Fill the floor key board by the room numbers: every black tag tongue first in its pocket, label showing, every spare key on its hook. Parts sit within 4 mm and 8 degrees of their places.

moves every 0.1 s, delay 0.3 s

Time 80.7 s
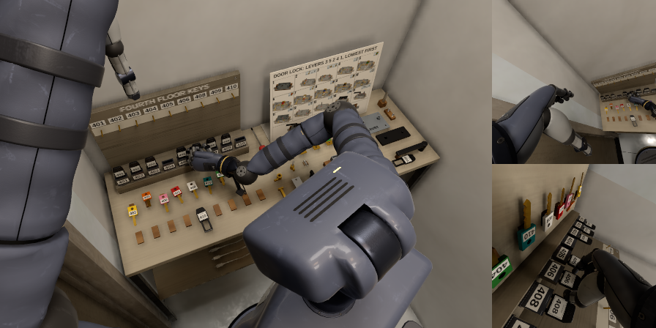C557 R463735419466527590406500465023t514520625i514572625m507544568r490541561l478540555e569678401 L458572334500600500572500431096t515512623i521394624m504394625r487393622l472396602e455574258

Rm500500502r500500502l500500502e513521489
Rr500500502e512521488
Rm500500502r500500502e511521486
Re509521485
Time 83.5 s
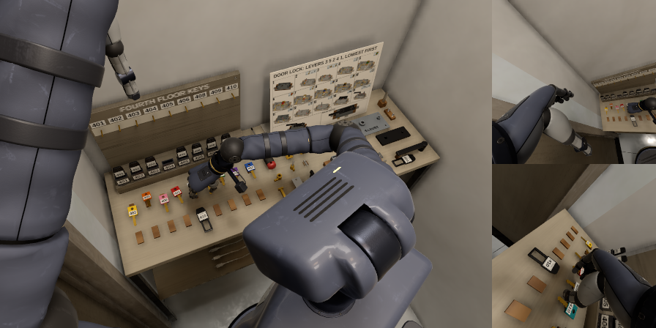C557 R470745380499600506409502459023t515520625i515573625m506543574r490540566l479539560e570690395 L458572334500600500572500431096t515512623i521394624m504394625r487393622l472396602e456574258

R501504491490500496500
R501501495
hold
R500500500
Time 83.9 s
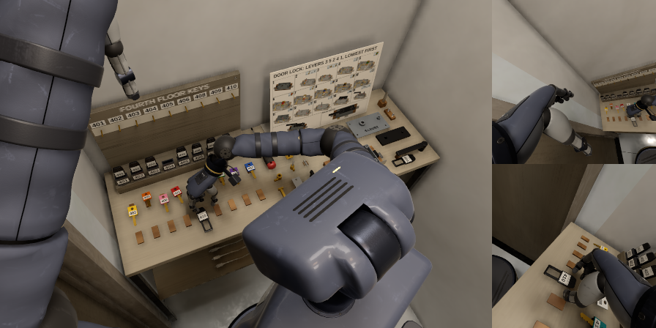C557 R471748372510597479409500458023t515520625i515573625m506543574r490540566l479539560e566693394 L458572334500600500572500431096t515512623i521394624m504394625r487393622l472396602e456574258

hold
hold
hold
hold
R494511500500500499500
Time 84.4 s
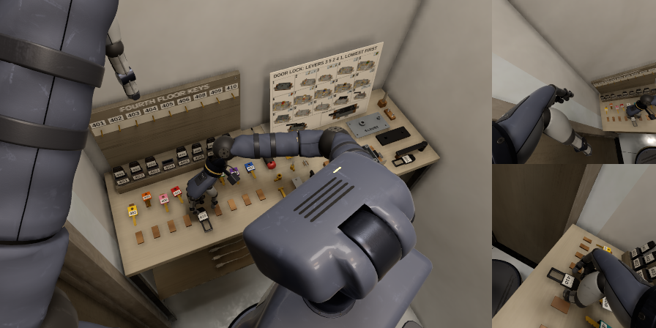C557 R471748371510597477409500458023t515520625i515573625m506543574r490540566l479539560e566693394 L458572334500600500572500431096t515512623i521394624m504394625r487393622l472396602e456574258

R489522500
R491524499
R496519500
R499511500
hold
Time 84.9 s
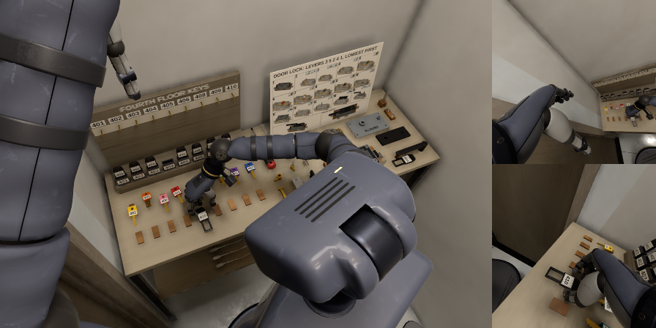C557 R469754371511597477409501458023t515520625i515573625m506543574r490540566l479539560e561696391 L458572334500600500572500431096t515512623i521394624m504394625r487393622l472396602e456574258

hold
hold
Rt500505500i501496500
Rt500506500i501495500
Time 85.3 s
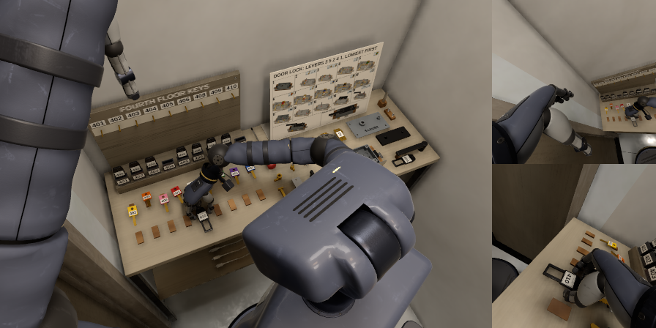C557 R468758371511597477409501458023t515520625i515573625m506543574r490540566l479539560e561697390 L458572334500600500572500431096t515512623i521394624m504394625r487393622l472396602e456574258

Ri500495500
Rt500505500i500495500
Rt500505499i500495499
Rt500510497i501490497m500500497r500500498l500500498
